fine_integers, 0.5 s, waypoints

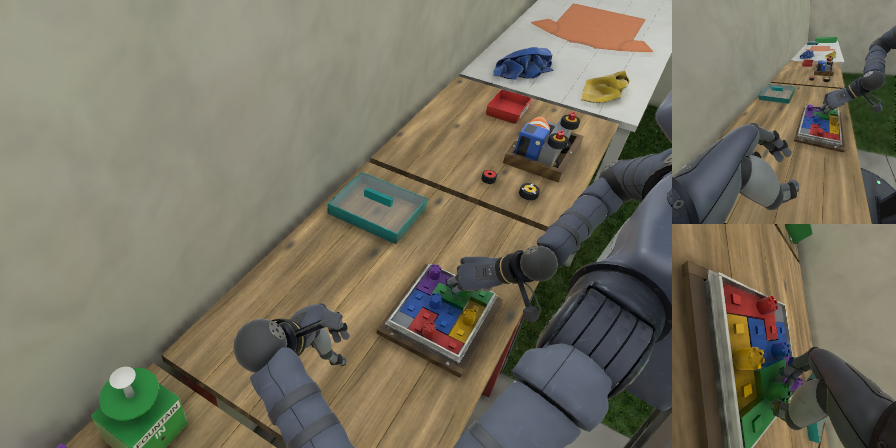R 379 -132 68, 35 -37 -86, 73 69 0, 20, tips 15 29 124, 23 64 125, 6 64 125, -10 42 56, -22 42 51. L 401 301 264, -39 -37 -84, -69 73 0, 34, tips 15 -22 124, 24 -71 125, 6 -71 125, -10 -41 65, -21 -39 60. Base. Camera 50 727 1054, 48 -56 -67, -75 -67 2
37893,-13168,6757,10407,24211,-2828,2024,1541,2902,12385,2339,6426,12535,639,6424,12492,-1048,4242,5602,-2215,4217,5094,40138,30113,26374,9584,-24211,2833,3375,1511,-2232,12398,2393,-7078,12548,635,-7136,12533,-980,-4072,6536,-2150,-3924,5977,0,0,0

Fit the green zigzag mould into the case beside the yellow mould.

37897,-13143,5667,10515,24171,-2859,558,1557,4114,12054,2283,5733,12328,589,5815,12239,-1069,4264,5589,-2161,4174,5121,40108,30124,26378,9584,-24210,2833,3405,1522,-2181,12404,2394,-7152,12545,632,-7141,12530,-984,-4074,6483,-2128,-3924,5980,2,0,0
